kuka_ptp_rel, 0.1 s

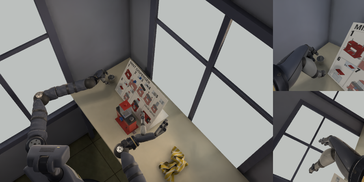R joints 139 51 -106 126 -152 85 7, 544 -203 553, 89 39 23, 40 -92 0, 96, tips 15 -12 123, 21 106 124, 4 106 125, -13 107 122, -28 104 102. L joints 85 54 -84 84 42 -59 104, 728 366 157, 49 -26 -83, -61 -78 -12, 43, tips 15 -7 124, 15 -87 125, 6 -44 74, -10 -40 66, -21 -39 60. Torso joints 666. Base. Camera 68 -523 1686, 40 36 -84, 67 -74 0

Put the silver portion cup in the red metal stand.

R: PTP_REL {A1 0.05, A2 0.00, A3 0.04, A4 -0.05, A5 0.07, A6 -0.03, A7 -0.06}
L: PTP_REL {A1 -0.50, A2 -0.59, A3 -1.76, A4 -2.43, A5 -2.25, A6 1.26, A7 5.29}
L: GRIP(48.4)
L: SET_thumb({thumb_x 0.0, thumb_y 1.4, thumb_z 0.0})
